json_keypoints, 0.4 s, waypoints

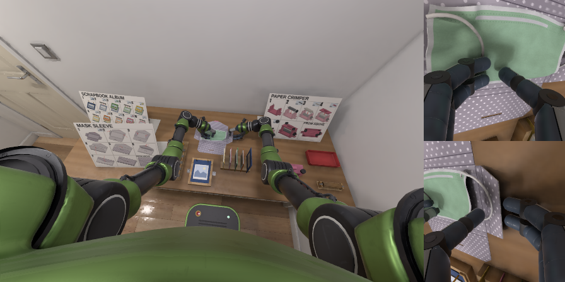R 631 -83 27, 3 47 -88, -5 -88 -47, 22, tips 0 -20 145, 12 19 147, -12 19 147. L 617 71 21, 2 -37 -93, 4 -93 38, 9, tips 0 14 145, 12 -13 146, -12 -13 146. Base. Head 6 60. Camera 101 6 861, 49 5 -87, 10 -99 0
{"right": {"points": [627.4, -139.1, 133.3, 631.9, -64.3, 37.3, 629.7, -101.4, 17.5], "thumb": [0.0, -20.0, 145.4], "index": [11.5, 19.0, 146.7], "middle": [-11.5, 19.4, 146.5]}, "left": {"points": [614.7, 115.7, 132.4, 617.6, 57.1, 26.6, 616.4, 84.3, 15.6], "thumb": [0.0, 13.7, 145.2], "index": [11.5, -12.8, 146.4], "middle": [-11.5, -12.7, 146.5]}, "base": [0.0, 0.0, 0.000], "head": [0.103, 1.048]}

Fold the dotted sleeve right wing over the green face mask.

{"right": {"points": [628.7, -118.9, 129.6, 632.0, -44.0, 33.6, 630.2, -81.0, 13.8], "thumb": [0.0, -20.1, 145.4], "index": [11.5, 19.1, 146.7], "middle": [-11.5, 19.9, 147.1]}, "left": {"points": [613.9, 115.6, 129.3, 616.5, 54.8, 24.5, 615.0, 86.2, 11.7], "thumb": [0.0, 13.9, 145.3], "index": [11.5, -19.2, 148.7], "middle": [-11.5, -14.4, 147.2]}, "base": [0.1, -0.1, 0.000]}
